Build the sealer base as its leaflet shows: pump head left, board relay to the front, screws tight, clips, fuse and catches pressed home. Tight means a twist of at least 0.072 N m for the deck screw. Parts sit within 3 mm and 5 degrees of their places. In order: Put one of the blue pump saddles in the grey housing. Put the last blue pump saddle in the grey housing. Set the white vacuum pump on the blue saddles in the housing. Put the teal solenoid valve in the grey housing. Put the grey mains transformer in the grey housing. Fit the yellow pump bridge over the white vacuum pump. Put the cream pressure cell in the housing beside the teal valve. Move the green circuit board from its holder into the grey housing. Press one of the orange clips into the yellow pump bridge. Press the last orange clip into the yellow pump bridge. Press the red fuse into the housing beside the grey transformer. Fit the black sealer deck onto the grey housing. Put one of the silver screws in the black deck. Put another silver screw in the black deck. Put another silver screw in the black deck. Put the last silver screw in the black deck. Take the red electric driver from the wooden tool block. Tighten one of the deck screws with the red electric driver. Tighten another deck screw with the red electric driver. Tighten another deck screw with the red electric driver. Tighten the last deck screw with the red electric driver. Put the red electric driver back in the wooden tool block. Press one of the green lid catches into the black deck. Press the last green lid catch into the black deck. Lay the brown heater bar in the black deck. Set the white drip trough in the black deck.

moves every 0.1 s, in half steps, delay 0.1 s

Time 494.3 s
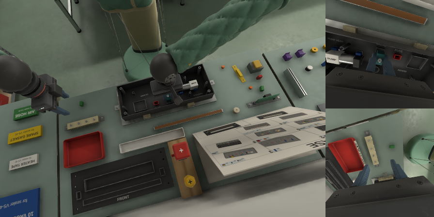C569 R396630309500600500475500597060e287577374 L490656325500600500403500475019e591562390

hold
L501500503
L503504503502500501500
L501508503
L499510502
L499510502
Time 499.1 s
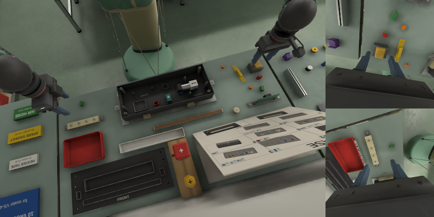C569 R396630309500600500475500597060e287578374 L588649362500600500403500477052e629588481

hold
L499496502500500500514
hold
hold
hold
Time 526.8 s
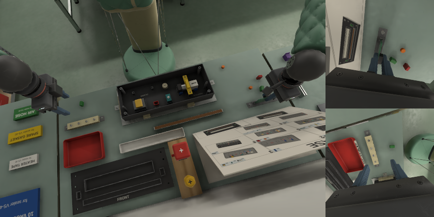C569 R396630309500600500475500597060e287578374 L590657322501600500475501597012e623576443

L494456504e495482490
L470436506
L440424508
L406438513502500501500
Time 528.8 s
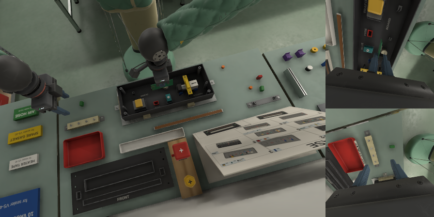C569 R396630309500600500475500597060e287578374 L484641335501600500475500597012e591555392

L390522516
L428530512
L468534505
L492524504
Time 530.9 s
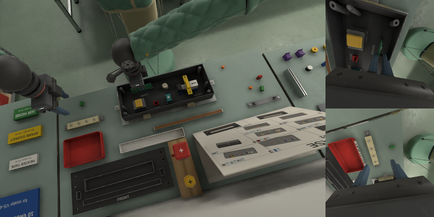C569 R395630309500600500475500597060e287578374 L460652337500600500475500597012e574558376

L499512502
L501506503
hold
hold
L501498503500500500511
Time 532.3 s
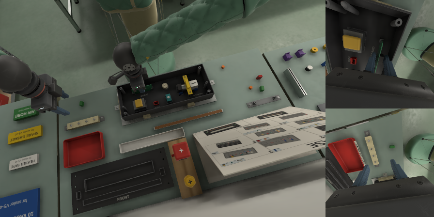C569 R395630309500600500475500597060e287578374 L460655337501600500475500597023e573559375

hold
L501478503
L505460504500498500500
L526444510500488500500
L555444518500476500500e546480542
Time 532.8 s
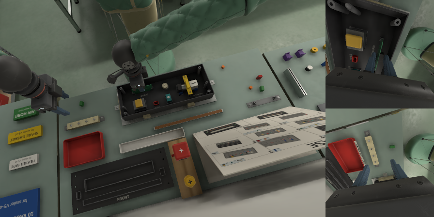C569 R395630309500600500475500597060e287578374 L461651337501600500475500597023e574557376

L588462528500464500500e567492561
L610486536500456500500e585508578
L620498537500450500500e589520588
L621500537502446501500e587524595
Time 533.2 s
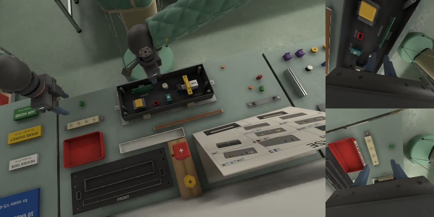C569 R395630309500600500475500597060e287577374 L478644342500600500452500588023e589554390

L621498537500444500500e584524603
L622498540500442500500e576532606
L618496538501440498500e570534606
L622498540501438498500e564538612
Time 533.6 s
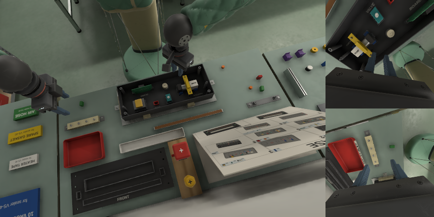C569 R396630309500600500476500597060e287578374 L503644350499600500421499561023e608559414

L621498537501440498500e558544615
L617496536501442498500e549548611
L617496536501444498500e542548613
L614502537501448498500e531550607
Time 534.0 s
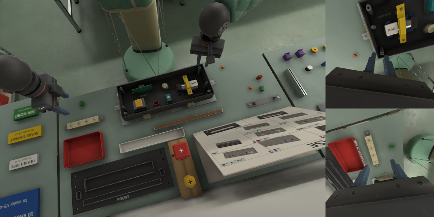C569 R396630309500600500476500597060e287578374 L530644358499600500402499520023e622569442

L603522533501452498500e524546594
L586544527501458498500
L548554515501470498500
L519552507501480498500
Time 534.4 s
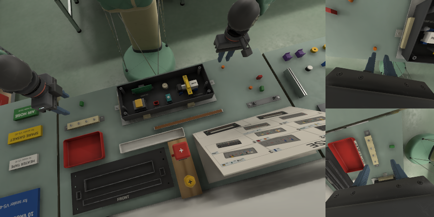C569 R396630309500600500476500597060e287578374 L552649364499600500401499485023e628580464

L501530503
L497506501498498499500
hold
hold
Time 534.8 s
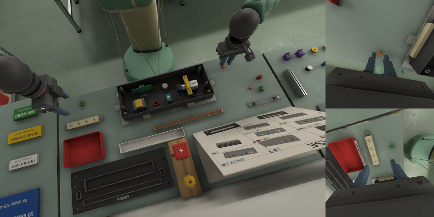C569 R396630309500600500475500597060e287578374 L554657365500600500403500476023e628582466

L499496504500500500500
hold
L496496501
L495496502
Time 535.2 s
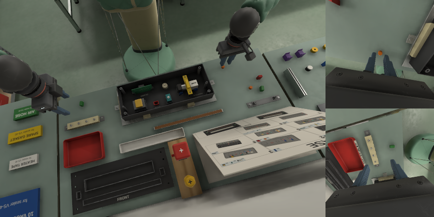C569 R396630309500600500475500597060e287578374 L554657365500600500403500476023e628582466

hold
hold
hold
L497512501500500500507
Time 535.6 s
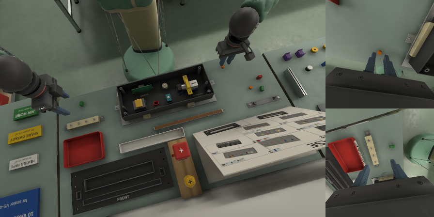C569 R396630309500600500475500597060e287578374 L554656365500600500403500476023e628582466

L497526503
L497530503500498500500
L499526504
L499514502
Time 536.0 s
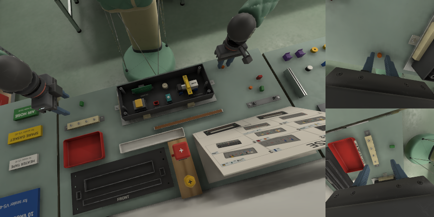C569 R396630309500600500476500597060e287578374 L554662365500600500403500475030e628582465

hold
hold
hold
L497496501500500500470
hold
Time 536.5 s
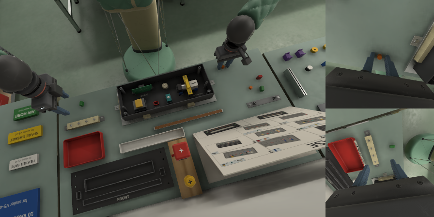C569 R396630309500600500475500597060e287578374 L554664365500600500403500475030e628583465

hold
hold
L499486504
L497468503
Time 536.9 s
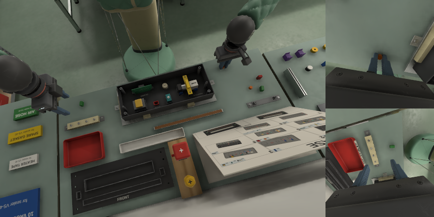C569 R396630309500600500475500597060e287578374 L554664365500600500403500475013e628583464

L482446496
L455430484
L425430473
L402446465e473442386
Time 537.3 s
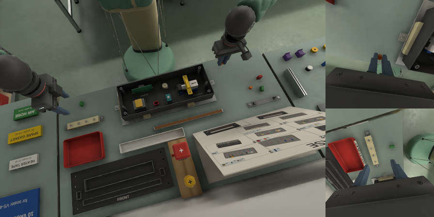C569 R396630309500600500476500597060e287578374 L547652363500600500403500475013e628580461

L388462457498502499500
L384474456
L385484458e446452368
L387488459e437454369
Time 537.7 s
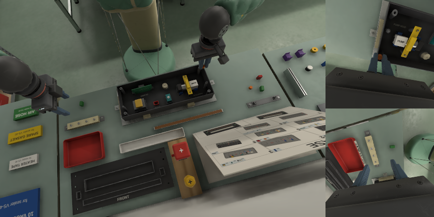C569 R396630309500600500475500597060e287578374 L524645354501600500403500475013e621569437

L412500468
L443516481
L475518493
L494508500
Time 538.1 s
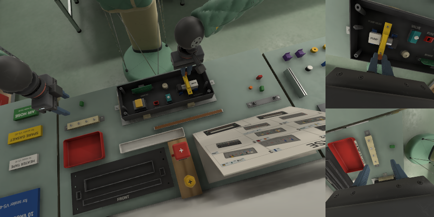C569 R396630309500600500475500597060e287578374 L508647348501600500403500475013e611562417

hold
hold
hold
L499504502
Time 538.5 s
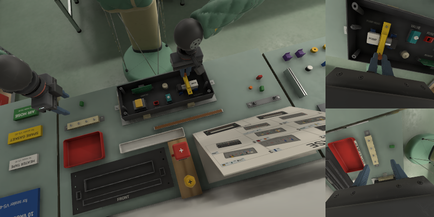C569 R396630309500600500476500597060e287578374 L508648348500600500403500476013e610563416

L500508500501498498500
L500510500
L497510501500500500500
L499510504
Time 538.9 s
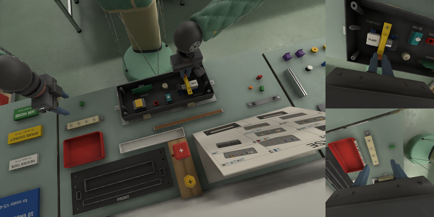C569 R396630309500600500476500597060e287578374 L508650347501600500403501475013e610564415

L499508502
hold
hold
hold
L499506502
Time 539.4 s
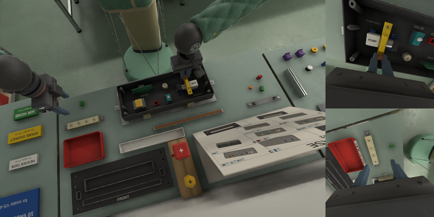C569 R396630309500600500475500597060e287578374 L508651347500600500403500475013e610564415

L499510502
L499514502
L499516502
hold
L499516502
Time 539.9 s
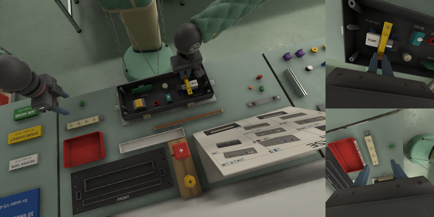C569 R396630309500600500475500597060e287578374 L508652347500600500403500475013e610565415

hold
hold
L499508502
L499502502
L499498502e491496488
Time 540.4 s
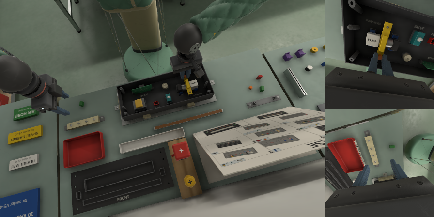C569 R396630309500600500475500597060e287578374 L508652347500600500403500475013e610565415

L499494502e495492492
hold
L499492502
hold
hold
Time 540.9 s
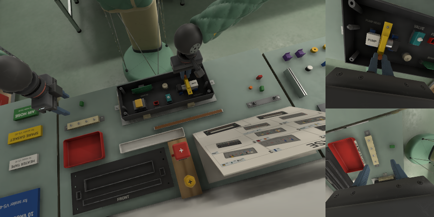C569 R396630309500600500475500597060e287578374 L508652347500600500403500475013e610564415

L499496502501500498517
hold
hold
L497498501
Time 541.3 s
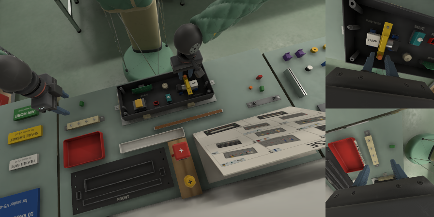C569 R396630309500600500475500597060e287578374 L508651347501600500403501475030e610564415

hold
hold
hold
hold
L506478502
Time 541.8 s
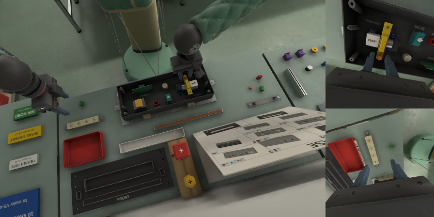C569 R396630309500600500475500597060e287578374 L508652347501600500403501475030e610564414

L522460499
L560460494
L600472489e536514566
L624484487e540518578
